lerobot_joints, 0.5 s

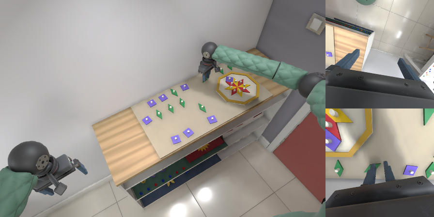R joints 57 49 -59 79 68 -90 15, 876 -456 72, 0 0 -100, -16 99 0, 23. L joints 82 73 -75 122 92 -97 49, 627 396 323, 0 0 -100, 0 100 0, 110. Torso joints 800. Base. Camera 263 186 990, 51 -26 -82, -55 -83 -8
{"right_j1.pos": 56.8, "right_j2.pos": 49.0, "right_j3.pos": -59.0, "right_j4.pos": 79.2, "right_j5.pos": 68.2, "right_j6.pos": -90.2, "right_j7.pos": 14.8, "right_grip.pos": 21, "left_j1.pos": 81.7, "left_j2.pos": 72.6, "left_j3.pos": -74.8, "left_j4.pos": 122.3, "left_j5.pos": 91.5, "left_j6.pos": -97.3, "left_j7.pos": 49.5, "left_grip.pos": 100, "t1.pos": 799.9, "forward.pos": 0.0, "left.pos": 0.0, "turn_left.pos": 0.0}

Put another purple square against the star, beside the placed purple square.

{"right_j1.pos": 59.2, "right_j2.pos": 38.2, "right_j3.pos": -60.6, "right_j4.pos": 72.4, "right_j5.pos": 64.3, "right_j6.pos": -90.5, "right_j7.pos": 27.1, "right_grip.pos": 21, "left_j1.pos": 81.7, "left_j2.pos": 72.7, "left_j3.pos": -74.8, "left_j4.pos": 122.4, "left_j5.pos": 91.5, "left_j6.pos": -97.2, "left_j7.pos": 49.5, "left_grip.pos": 100, "t1.pos": 800.8, "forward.pos": 0.0, "left.pos": 0.0, "turn_left.pos": 0.0}
